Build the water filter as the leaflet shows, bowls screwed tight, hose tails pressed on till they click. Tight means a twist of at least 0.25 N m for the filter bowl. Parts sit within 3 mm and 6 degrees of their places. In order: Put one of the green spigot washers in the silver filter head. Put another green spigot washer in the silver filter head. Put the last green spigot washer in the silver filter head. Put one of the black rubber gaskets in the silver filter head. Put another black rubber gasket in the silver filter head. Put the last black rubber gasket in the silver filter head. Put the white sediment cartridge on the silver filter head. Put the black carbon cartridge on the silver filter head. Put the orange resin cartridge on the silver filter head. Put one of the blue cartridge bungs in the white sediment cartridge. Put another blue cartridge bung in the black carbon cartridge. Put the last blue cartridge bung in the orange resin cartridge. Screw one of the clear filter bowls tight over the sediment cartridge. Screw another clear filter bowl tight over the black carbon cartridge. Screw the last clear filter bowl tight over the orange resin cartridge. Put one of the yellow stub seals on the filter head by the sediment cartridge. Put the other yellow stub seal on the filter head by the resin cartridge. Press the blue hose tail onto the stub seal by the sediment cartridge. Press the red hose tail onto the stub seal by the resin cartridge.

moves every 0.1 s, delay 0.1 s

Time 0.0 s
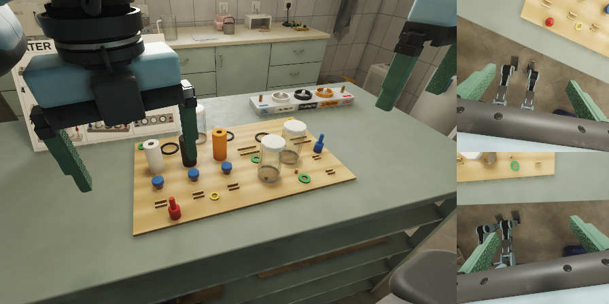C539 R568541331500600501589500545110e626508286 L474549302500600500589500546110e416524261 E474539

hold
R500497500 L500497500
R500490500e500487496 L500489499e502495501
R500481499501500500500e500476494 L501480499501500500500e503488500
R500474499e499470493 L501475499e504481499
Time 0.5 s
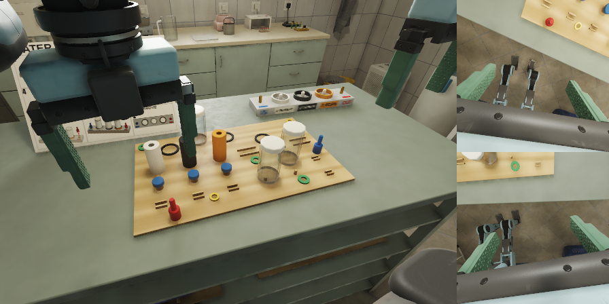C539 R567540332500600502589499545110e625506285 L474548303500600501589500546110e417526262 E474539

R501473499500500500500e497470493 L500473500e505478498
R500476500e498473494 L500476500e505479497
R500480500e499476496 L500481500e503482497
R500482500e499477497 L500483500e503482497
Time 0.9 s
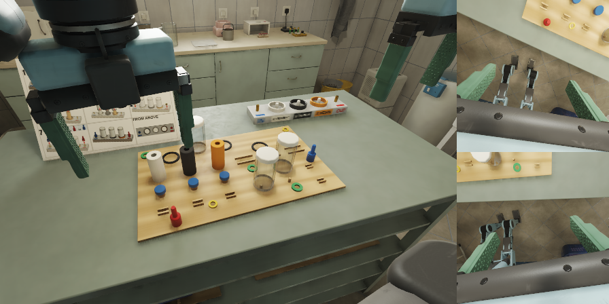C539 R566539335500600502589499545110e623504286 L472548306500600501589500546110e417526264 E474539

R500486501e499477498 L500486501e502484497
R499495502499500500500e500482500 L499495501499500500500e501491498
R499501502 L499501501e499500499
Le499503500
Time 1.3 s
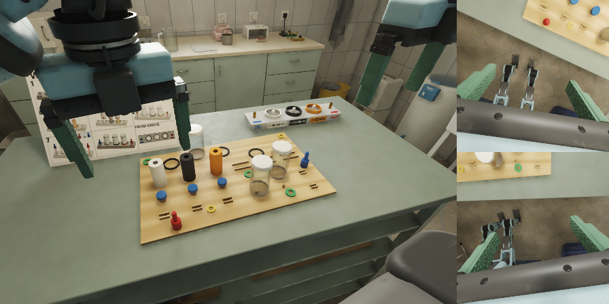C539 R564544338500600501589500545110e621504289 L470552309500600500589500546110e416530266 E474539

hold
L501497500
hold
B500498503
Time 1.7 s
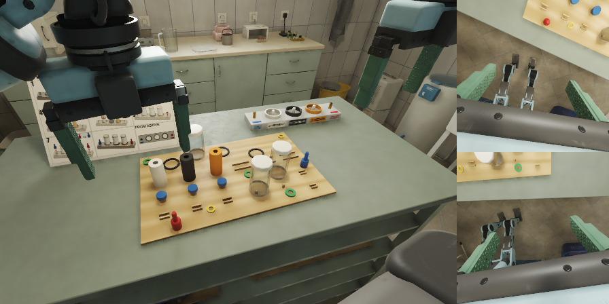C539 R564544338500600501589500545110e621504289 L470552309500600500589500546110e416530267 E474539

R500500500 B501494510
B502489520
B502484529
B503480537
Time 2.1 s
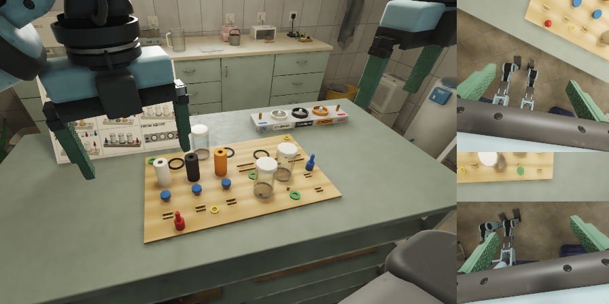C539 R564544338500600501589500545110e622504289 L470552309500600500589500546110e416530267 E474539

B504476544
B505472550
B505469556
B506467560
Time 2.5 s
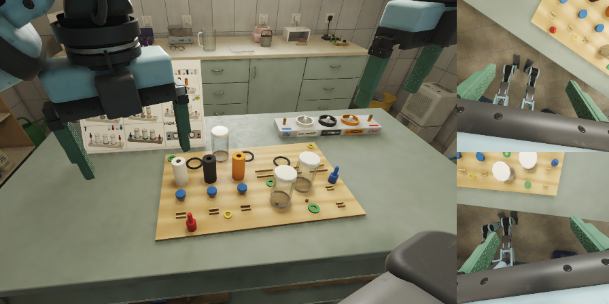C539 R564544338500600501589500545110e621504289 L470552309500600500589500546110e416530266 E474539

B506465562
B507464564
B507465564
B506466563
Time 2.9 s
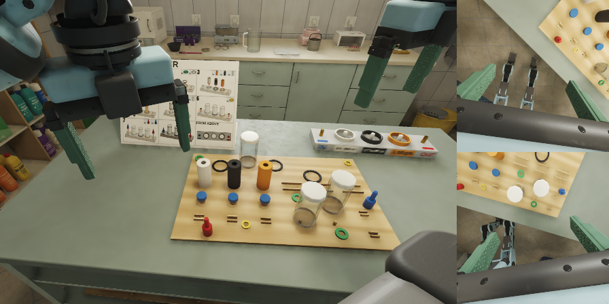C539 R564544338500600501589500545110e621504289 L470552309500600500589500546110e416530266 E474539

B506467561
B506469557
B505472551
B504475544
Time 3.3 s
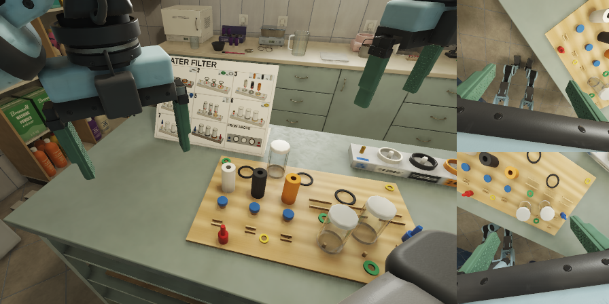C539 R564544338500600501589500545110e621504288 L470552309500600500589500546110e416530266 E474539

B503479538
B502484530
B501489521
R499499499 B501493512
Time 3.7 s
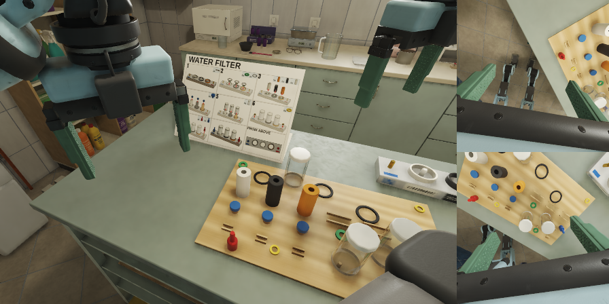C539 R564544338500600501589500545110e621504288 L470552309500600500589500546110e416530266 E474539

hold
hold
hold
hold
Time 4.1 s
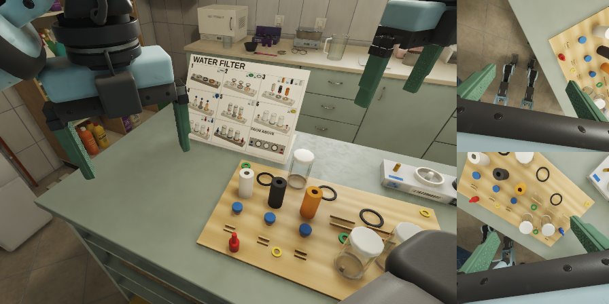C539 R564543338500600501589500545110e621504289 L470552309500600500589500546110e416530266 E474539

hold
hold
E495500
E474500
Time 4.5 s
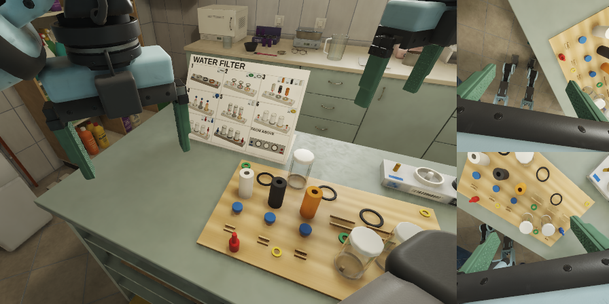C539 R564544338500600501589500546110e621504289 L470552309500600500589500546110e416530266 E473539

E443501
E410502
E387502
E380502
